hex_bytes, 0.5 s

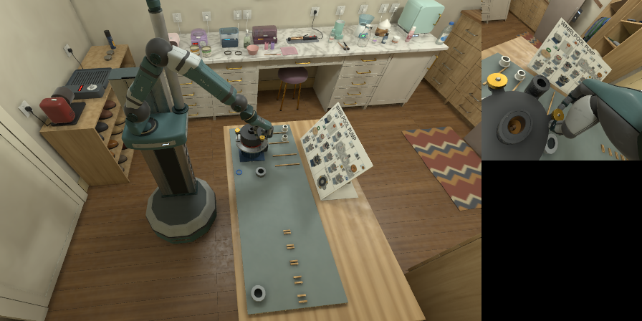R 103 846 827, 0 100 0, 99 0 -11, 15, tips 17 26 124, 15 67 125, 7 45 69. Base. Camera 1921, 0 78 63, 100 0 0

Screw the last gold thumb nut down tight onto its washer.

800800800800800800FD874F8A78078B176D7FA800800800800800800
